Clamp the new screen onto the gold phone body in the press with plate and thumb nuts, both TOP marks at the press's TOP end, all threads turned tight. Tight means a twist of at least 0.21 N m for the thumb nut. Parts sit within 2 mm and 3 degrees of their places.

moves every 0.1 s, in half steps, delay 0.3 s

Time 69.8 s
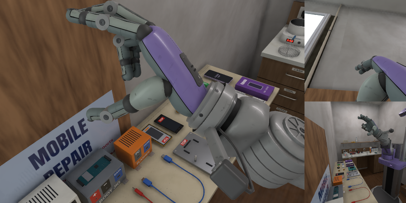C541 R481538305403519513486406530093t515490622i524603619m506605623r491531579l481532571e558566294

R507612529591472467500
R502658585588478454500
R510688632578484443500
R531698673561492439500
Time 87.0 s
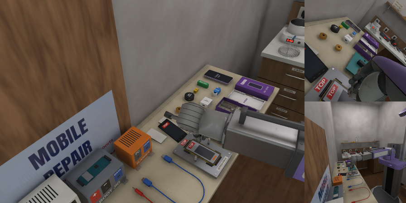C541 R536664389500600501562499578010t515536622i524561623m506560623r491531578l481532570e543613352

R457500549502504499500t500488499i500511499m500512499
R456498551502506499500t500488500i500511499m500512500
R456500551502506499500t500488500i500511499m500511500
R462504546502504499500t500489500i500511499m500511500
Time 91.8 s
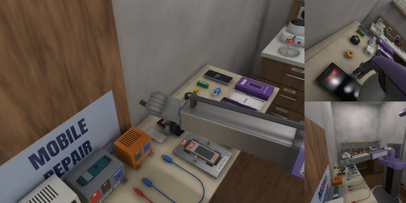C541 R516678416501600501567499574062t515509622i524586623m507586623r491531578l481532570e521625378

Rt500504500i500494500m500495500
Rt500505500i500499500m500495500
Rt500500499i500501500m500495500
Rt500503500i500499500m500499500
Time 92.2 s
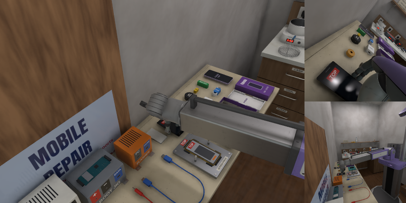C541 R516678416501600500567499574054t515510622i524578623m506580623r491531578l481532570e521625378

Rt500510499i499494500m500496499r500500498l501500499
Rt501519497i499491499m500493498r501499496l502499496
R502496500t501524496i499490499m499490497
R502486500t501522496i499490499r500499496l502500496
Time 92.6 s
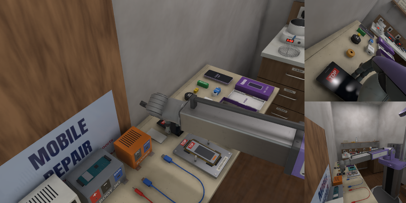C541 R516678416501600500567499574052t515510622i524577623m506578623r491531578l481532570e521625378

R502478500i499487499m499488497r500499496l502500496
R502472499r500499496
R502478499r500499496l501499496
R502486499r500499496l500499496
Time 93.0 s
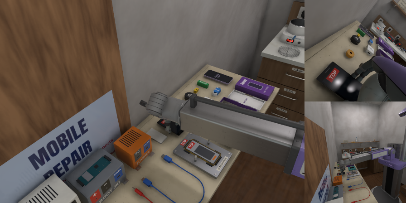C541 R516676416501600501567499574050t515513622i523578623m506578623r492530574l483531565e521623378

hold
Rt501522495r500499496l500500497
Rr500499496
hold
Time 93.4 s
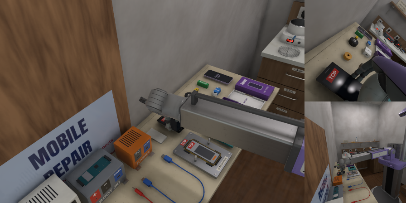C541 R516673416501600501567499574050t515513623i524577623m506577623r492529570l483530560e521621378

R508490492r500500497l500501499
R515480481
R530468464502500500500
R542460447r500501497
R555462429502498500500
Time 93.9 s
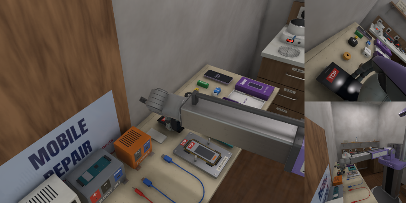C541 R517672414501600501567499574050t515513622i524577623m506577623r492528566l483531557e522620377

R562470416501496502500
R565482411501496502500
R568492410501496502500
R564504417502496500500
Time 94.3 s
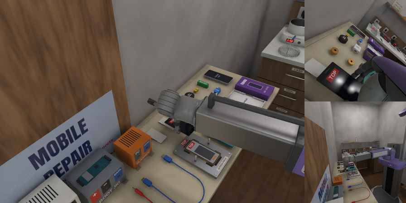C541 R527665401500600502566498575050t515513622i524577623m506577623r492529564l483531557e533614363

R555514427502496500500
R537524450502496500500
R524532471
R511532488
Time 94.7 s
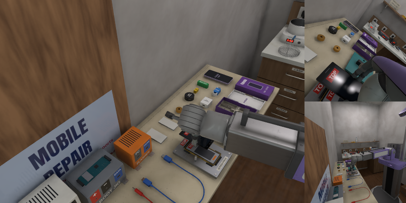C541 R540665384498600504564498577050t515513622i524577623m506577623r492529564l483531557e548615346

R505524497
R502512500t500521495
hold
hold
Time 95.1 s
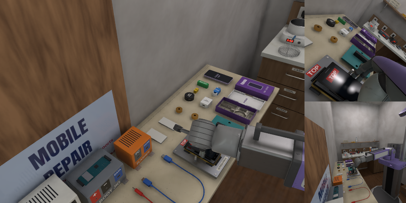C541 R543671380498600505563497578050t515513622i524577623m506577623r492529564l483531557e551620342

R500502500
R500506500500500502500
R500510500
R500510500498498501500
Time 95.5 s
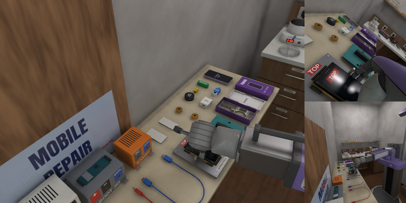C541 R543672380498600505563497578050t515513622i524577623m506578623r492529564l483531557e551620343

R500510500
R502506500
R502504500
hold
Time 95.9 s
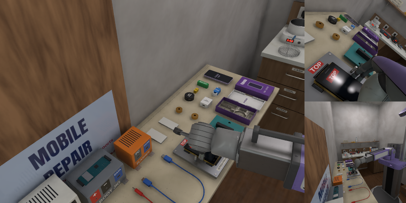C541 R542674380497600504562499578050t515513622i524577623m506578623r492529564l483531557e551622343

hold
Rt500511498i500494499m500494499r500500499
R502506500t500499500i500499500m500499500r500500501
Ri500501500m500501500r499500500
Rt500499500r500500499
Ri500501500m500501500r500500499
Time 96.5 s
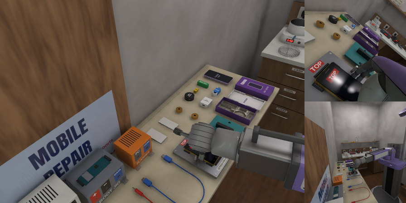C541 R542675380497600504562499578051t515512622i524578623m506578623r492529564l483531557e551622343

R502502500t500499500i500501500m500501500
R503494497497500497500t500496500i500505500m500505500r500500501
R504486491493502496500t500494499i500509500m500508500r500500503l499501504
R512482495493502496500t500496499i500507500m500506500r499501509l500500506
R519484505t500500499i500502500m500503500l500500510
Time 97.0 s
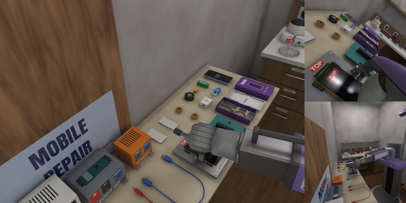C541 R542675380497600503562499578055t515510623i524580623m506580623r492529565l483531557e551622343

R525492516t500503500r499502508l500501507
R525498525m500499500
R519506521r500501503l500501502
R512510511r500501502l500500502
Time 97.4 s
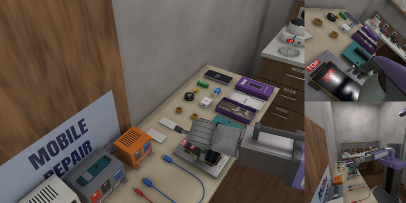C541 R545672380500600500563501578066t515506622i524587623m506587623r492530573l483531564e553619345

R505508505l500500504
R500504506
R500504508l500500502
R500504508t501502500l500500501
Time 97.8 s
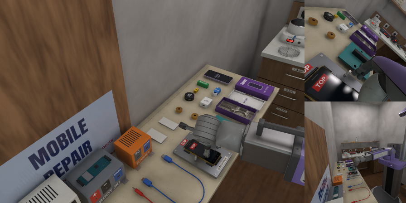C541 R548673383500600499563501578063t515508622i524586623m506586623r491531577l482532568e555620347

R501504504t502502500
R500502498
R502504492t502502500
R500504490
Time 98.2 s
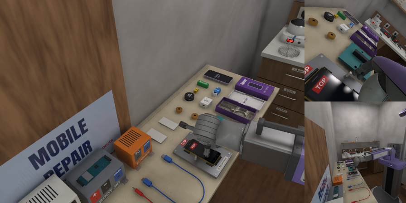C541 R548673384499600499563501578063t514508622i524586623m506586623r491532578l482532570e555620348

R500502490
R502502492
R501496494t498497501
R500486498
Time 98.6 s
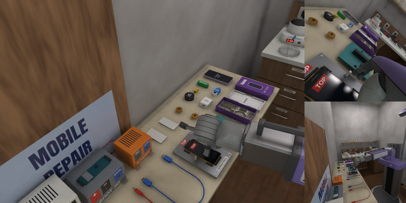C541 R548673383499600499563501578060t517511622i524586623m506586623r491532578l482532570e555620347

R500468500
R502456500t499499500
R502466499
hold
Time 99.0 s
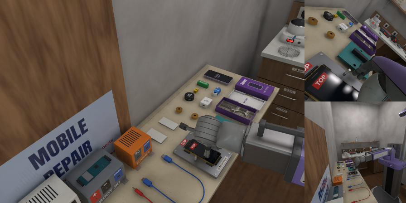C541 R548671382499600500563501578062t516509622i524586623m506586623r491532578l482532570e555618346

hold
hold
hold
hold
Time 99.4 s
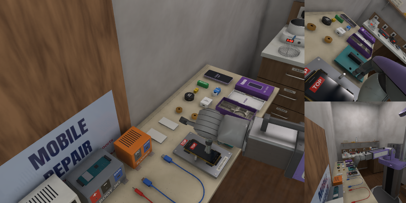C541 R548666382500600500563500578062t515509622i524586623m506586623r491532578l482532570e555614346

hold
R500500502
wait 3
R503498503
R503500505
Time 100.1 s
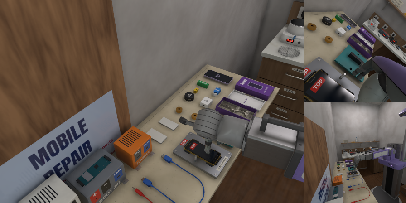C541 R548666382500600500563500578062t515509622i524586623m506586623r491532578l482532570e555615346

R503516505
R503532505
R503536503
R504526501
R503514503
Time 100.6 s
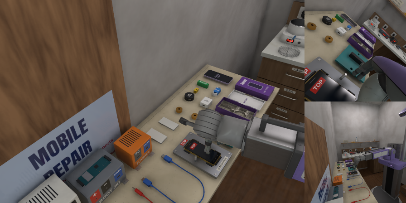C541 R548670383500600500563500578062t515509622i524586623m506586623r491532578l482532570e555617347

R500504506502498500500
R500502508
R502502509
R501502502t502502500
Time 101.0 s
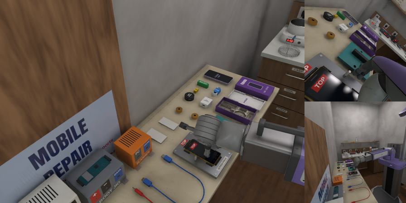C541 R548673384499600500563500578063t514508622i524586623m506586623r491532578l482532570e555620347

R501502496
R500502492
R500502492t502502500
R502502492
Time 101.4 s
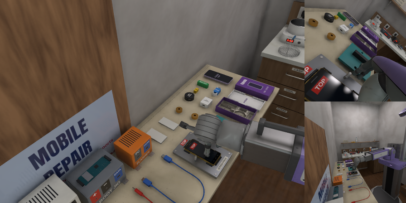C541 R548673384499600500562500578063t514509622i524586623m506586623r491532578l482532570e556620347

R502502492t500499500
R501496494
R501486496t498497500
R500466498
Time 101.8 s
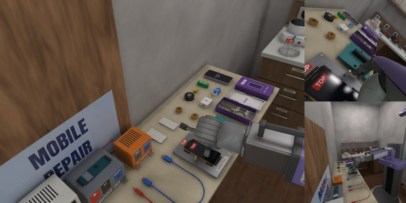C541 R548673383499600500562500578059t517512622i524586623m506586623r491532578l482532570e556620346

R502454500
R502466500
R502484500
hold
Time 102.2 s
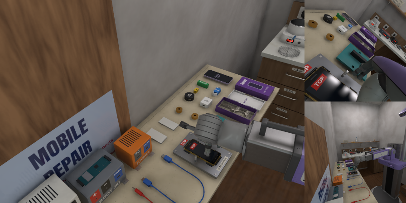C541 R548668382499600500562500578062t516509622i524586623m506586623r491532578l482532570e556616345

hold
hold
R505498512498488500500t499502500i500499500m500497500
R508494525499472498500t499506500i500495500m500493500
R515492539497448495500t500509500i500492500m500490500
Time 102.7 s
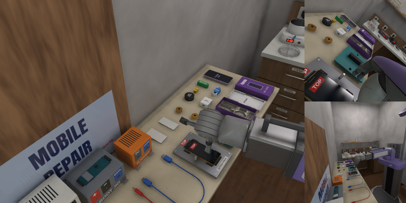C541 R548666382500600500562500578062t516509622i524586623m506586623r491532578l482532570e556614345

R519490548498426493500t500510500i500491500m500489500
R516492543498410491500t500508500i500492500m500489500
R512494536498402491500i500492500m500495500
R505496528500400492500t500504500i500493500m500496500
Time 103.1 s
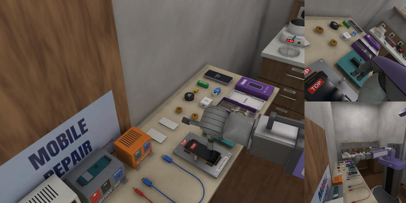C541 R550665388502600499540500592049t515515622i524580623m506578623r491532578l482532570e564613349

R501496527504400493500t500504500
R502498525506400493500t500498500i500496500m500497500
R507498522506402493500t500505499i499494499m500495499r500499498l501500499
R514498518507402496500t500502500i500500499m501500500r500499500l500500501
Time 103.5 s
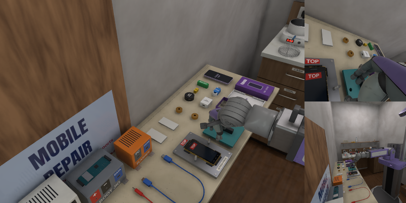C541 R551664395510600501475501597033t515522622i524571623m506570623r491532578l482532570e578612353

R517498513507402496500t500503500i500501500m500501500
R520498509509402498500
R520498509509402498500m500501500
R521498507508402500500r500500499
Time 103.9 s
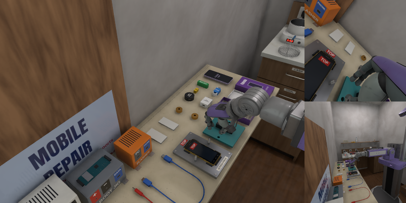C541 R553664399510599513419501559027t515525622i523567623m506567623r491531578l482532570e591613362

R522500503508402502500
R522500503507402504500
R522500503507404504500
R523502508507410504500
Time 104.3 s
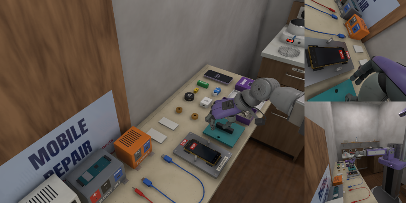C541 R557664401500597523400501495028t515526622i524569623m506569623r491531578l482532570e599613376

R523504514505422505500
R525510525501446504500
R524516529500470502500
R520516526
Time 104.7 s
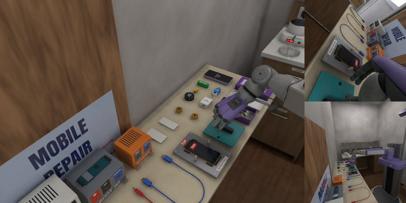C541 R560665403482595524423501436028t515526622i524569623m506569623r491531578l482532570e600614391

R514510518
hold
R503500503
hold
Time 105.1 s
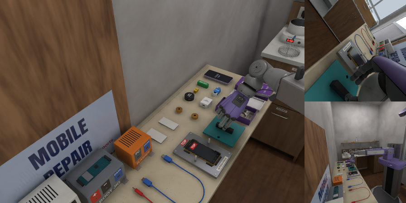C541 R564667408476595520437500422028t515526622i524569623m506569623r491531578l482532570e602617399

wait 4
R499498498
R499498498500498500500
hold
hold
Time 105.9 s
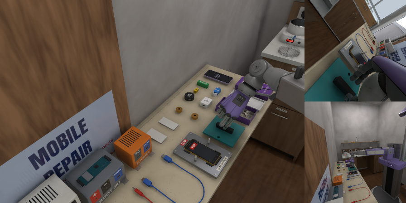C541 R565668409476595520437500422028t515526622i524569623m506569623r491531578l482532570e602617400

R502514499t500501500i500496500m500498500
R504526499t500505500i500493499m500495500
R502528499i500493499
R502520499t500504500i500494499m500495500
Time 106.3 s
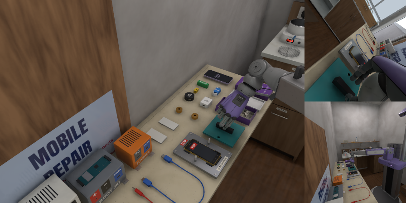C541 R565669408476595519438500422028t515526622i524568623m506569623r491531578l482532570e602618400

R500512498t500504500i500497500m500495500
Rt500504500m500495500
Rt500504500i500503500m500495500
Rt500504500m500499500
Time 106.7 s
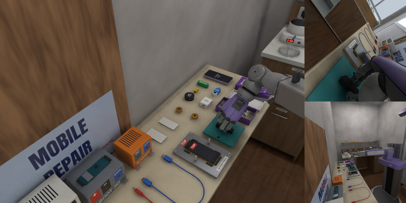C541 R565673408476595519438500422016t515531622i524561623m506562623r491531578l482532570e602622400

Rt500506498i499497499m500497498
Rt502518492i498489497m499490495r500499497l501500497
Rt503528486i498483495m499484492r500499496l502499496
Rt504529485i498484495m499483492r500499496
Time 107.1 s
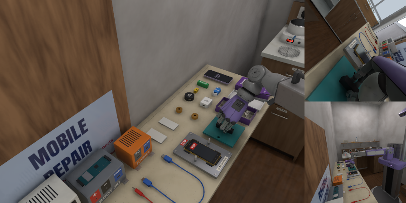C541 R565673408476595519438500422013t515533622i524563623m507561623r491531578l482532570e602622400

Rr500499496l502500496
Rr500499496l502500496
Rt503529485r500499496
R502494500m496484492r500499496l501499496
